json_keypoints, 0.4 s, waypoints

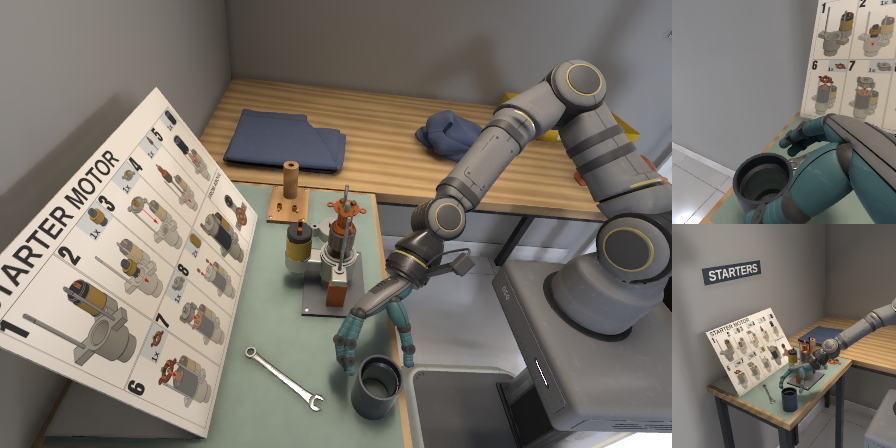R 466 145 78, -11 76 -64, 99 14 0, 68, tips 12 -1 104, 20 79 105, 5 80 105. Base. Camera 577 357 516, -9 -73 -68, -99 1 12
{"arm": {"points": [479.2, 54.3, 154.7, 422.3, 139.3, 78.0, 509.7, 151.6, 77.6], "thumb": [12.4, -1.3, 104.4], "index": [19.6, 79.5, 105.5], "middle": [5.4, 79.6, 105.1]}, "base": [0.0, 0.0, 0.000]}

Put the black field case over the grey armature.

{"arm": {"points": [476.7, 68.0, 140.1, 425.0, 153.2, 62.5, 503.0, 164.2, 62.6], "thumb": [12.5, 4.0, 104.4], "index": [19.6, 75.2, 105.5], "middle": [5.4, 74.3, 105.1]}, "base": [0.1, 0.0, 0.000]}
